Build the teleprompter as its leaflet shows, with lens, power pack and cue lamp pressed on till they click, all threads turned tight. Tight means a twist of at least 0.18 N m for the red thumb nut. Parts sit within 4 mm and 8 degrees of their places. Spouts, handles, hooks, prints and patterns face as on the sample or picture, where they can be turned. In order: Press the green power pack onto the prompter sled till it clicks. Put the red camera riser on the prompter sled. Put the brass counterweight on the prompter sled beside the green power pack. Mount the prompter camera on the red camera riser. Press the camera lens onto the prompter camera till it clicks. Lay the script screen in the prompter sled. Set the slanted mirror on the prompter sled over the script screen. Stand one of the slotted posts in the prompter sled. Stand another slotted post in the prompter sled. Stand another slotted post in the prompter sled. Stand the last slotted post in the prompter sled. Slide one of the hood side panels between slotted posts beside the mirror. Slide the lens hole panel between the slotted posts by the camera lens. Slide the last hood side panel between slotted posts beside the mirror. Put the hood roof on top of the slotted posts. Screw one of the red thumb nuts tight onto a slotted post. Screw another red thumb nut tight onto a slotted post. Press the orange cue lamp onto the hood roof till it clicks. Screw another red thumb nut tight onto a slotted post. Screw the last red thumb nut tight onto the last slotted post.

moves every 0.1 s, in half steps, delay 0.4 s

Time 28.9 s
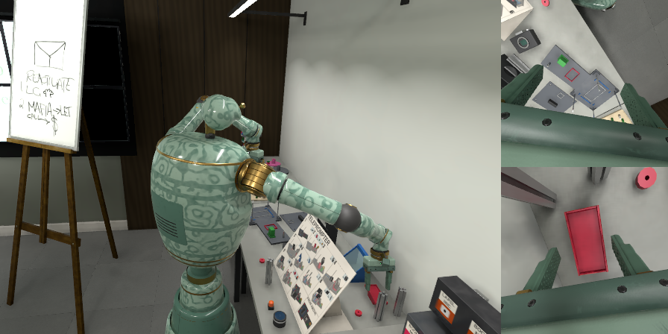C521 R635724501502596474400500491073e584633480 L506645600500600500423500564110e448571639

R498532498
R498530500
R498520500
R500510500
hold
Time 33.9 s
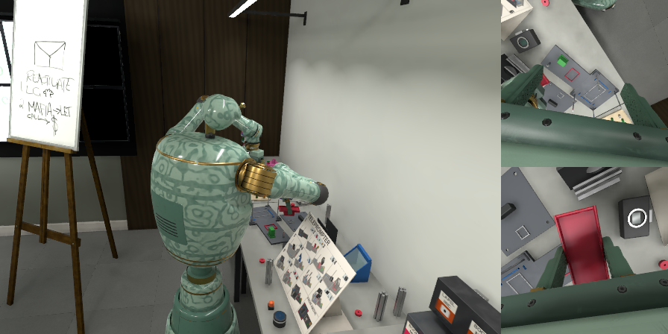C521 R556697606526597499501499400049e571640540 L506645600500600501423500564110e448571639

R462562551502478500500
R476556534502486498500
R488544518502492498500
R495526505
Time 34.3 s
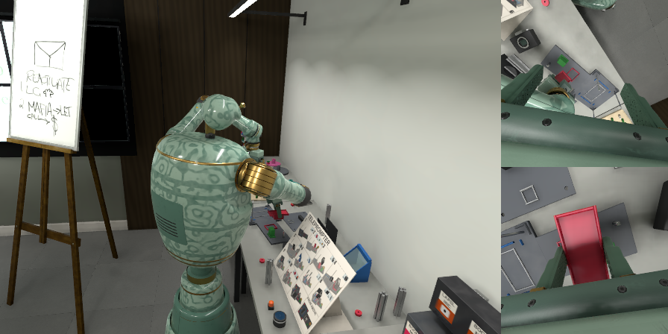C521 R545711621526597504522499402049e556647551 L506645600500600501423500564110e448571639

hold
hold
hold
hold
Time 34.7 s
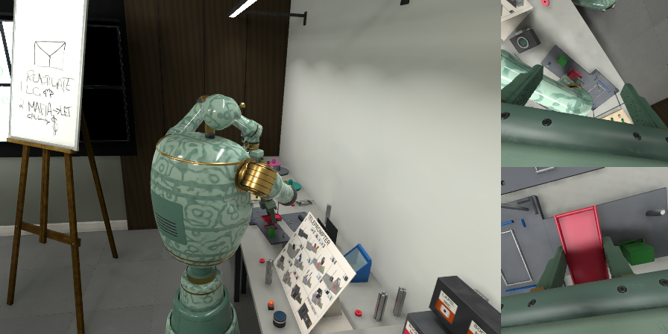C521 R539722629525597508533499406049e544650557 L506645600500600500423500564110e448571639

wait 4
R500514498498500502500
R500526498
R500524498
R498512500
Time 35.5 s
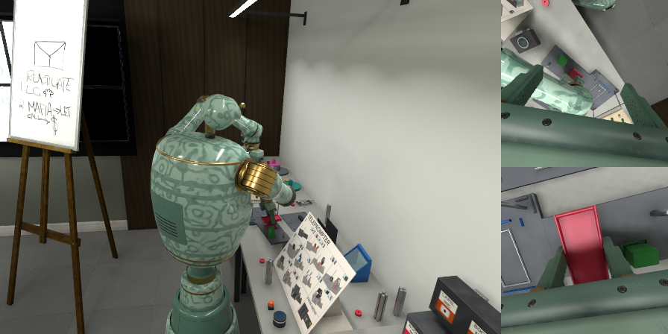C521 R539724629525597508533499406049e543651557 L506645600500600500423500564110e448571639

R500506500
R500506500500498500500
R500506500
R500506500
